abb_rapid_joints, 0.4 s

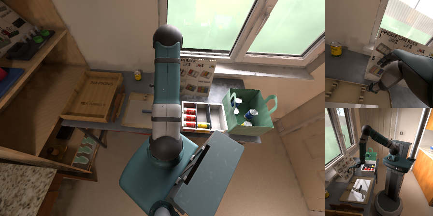R joints 53 49 123 -43 29, 400 -408 966, 40 -5 -92, 23 -96 15, 70, tips 15 4 125, 21 89 126, 4 89 125. Torso joints 805. Base. Head -52 58. Camera -18 119 1742, 32 -42 -85, -79 -61 0
MoveAbsJ [53.4,49.4,123.1,-42.6,29.2], vmax, fine, tool0;
g_MoveTo 69.8;
Set_thumb [15.1,4.2,124.7];
Set_index [21.4,88.9,125.6];
Set_middle [4.0,89.1,125.5];
Set_torso [805.2];
Set_base [0.0,0.0,0.0];
Set_head [-52.1,58.1];

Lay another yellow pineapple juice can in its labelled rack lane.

MoveAbsJ [46.8,59.6,108.3,-45.7,46.7], vmax, fine, tool0;
g_MoveTo 70.1;
Set_thumb [15.2,4.1,124.7];
Set_index [21.4,89.1,125.6];
Set_middle [4.1,89.3,125.5];
